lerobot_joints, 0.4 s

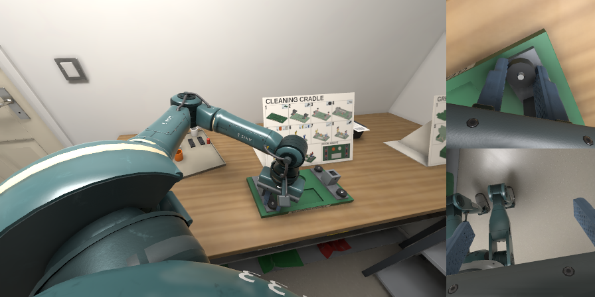R joints -4 124 31 112 132 -98 36, 329 -319 321, 0 0 -100, 0 -100 0, 110. L joints 89 48 -98 120 -94 83 92, 379 168 40, -1 0 -100, -33 94 0, 29. Torso joints 319. Base. Head 49 37. Camera 86 66 460, 52 61 -60, 76 -65 0
{"right_j1.pos": -4.1, "right_j2.pos": 124.4, "right_j3.pos": 31.4, "right_j4.pos": 111.6, "right_j5.pos": 131.8, "right_j6.pos": -97.7, "right_j7.pos": 35.6, "right_grip.pos": 100, "left_j1.pos": 89.0, "left_j2.pos": 48.0, "left_j3.pos": -98.0, "left_j4.pos": 120.1, "left_j5.pos": -94.4, "left_j6.pos": 82.9, "left_j7.pos": 91.6, "left_grip.pos": 26, "t1.pos": 318.5, "forward.pos": 0.0, "left.pos": 0.0, "turn_left.pos": 0.0, "pan.pos": 49.4, "tilt.pos": 37.2}

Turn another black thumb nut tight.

{"right_j1.pos": -4.1, "right_j2.pos": 124.5, "right_j3.pos": 31.5, "right_j4.pos": 111.6, "right_j5.pos": 131.8, "right_j6.pos": -97.7, "right_j7.pos": 35.6, "right_grip.pos": 100, "left_j1.pos": 89.9, "left_j2.pos": 48.3, "left_j3.pos": -99.0, "left_j4.pos": 120.4, "left_j5.pos": -94.1, "left_j6.pos": 81.9, "left_j7.pos": 37.1, "left_grip.pos": 17, "t1.pos": 318.5, "forward.pos": 0.1, "left.pos": -0.1, "turn_left.pos": 0.0, "pan.pos": 49.4, "tilt.pos": 37.2}
